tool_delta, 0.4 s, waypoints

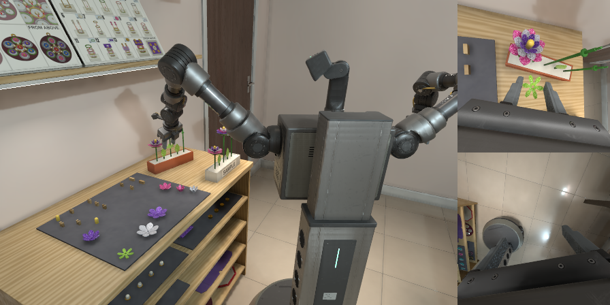R 884 470 1297, 0 100 0, 100 0 0, 110. L -279 498 1299, -20 86 46, 65 -23 73, 42. Base. Camera 654, 0 38 92, 100 -1 0

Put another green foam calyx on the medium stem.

R500500500500500500500 L524657490522500514499 B500500500
